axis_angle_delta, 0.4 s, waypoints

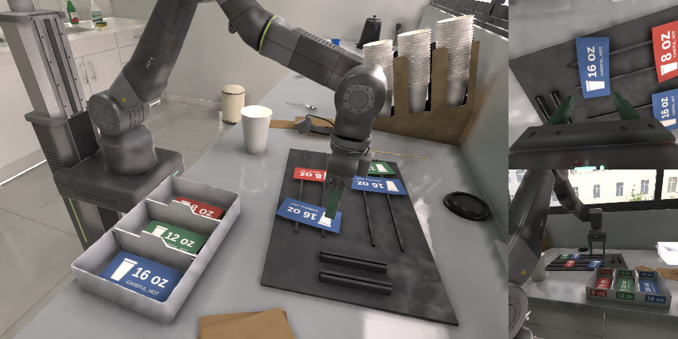R 666 -132 76, 0 0 -100, 10 100 0, 74. Base. Camera 630 -626 448, -22 80 -55, 96 29 4

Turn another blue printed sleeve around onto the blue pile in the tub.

position: 0.6 0.7 -5.0; rotation: 0.54 -0.83 -0.11 0.3; gripper: 7.5
base: 0.0 0.0 0.0
